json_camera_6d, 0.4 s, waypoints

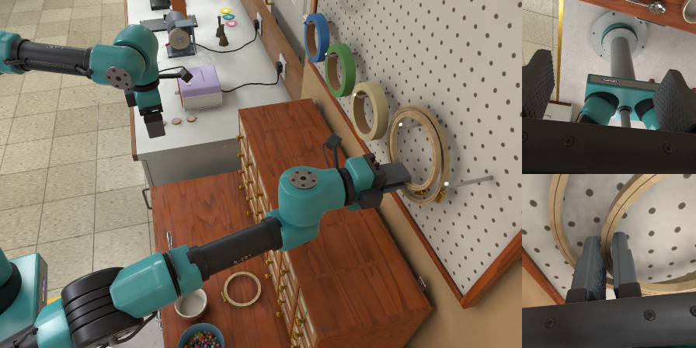R 255 4 724, 97 -18 17, 0 -68 -73, 11. L -266 -136 967, 0 68 73, 33 69 -64, 94. Camera 1072, 1 -68 -73
{"right": {"position": [0.255, 0.004, 0.724], "rotation": [-0.247, -0.710, 0.660, 0.005, -0.682, -0.731], "gripper": 0.011}, "left": {"position": [-0.266, -0.136, 0.967], "rotation": [0.944, -0.238, 0.226, 0.329, 0.693, -0.641], "gripper": 0.094}}

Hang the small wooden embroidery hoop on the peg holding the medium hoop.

{"right": {"position": [0.254, 0.004, 0.725], "rotation": [-0.247, -0.709, 0.661, 0.007, -0.683, -0.730], "gripper": 0.027}, "left": {"position": [-0.266, -0.136, 0.967], "rotation": [0.944, -0.238, 0.226, 0.329, 0.693, -0.641], "gripper": 0.094}}
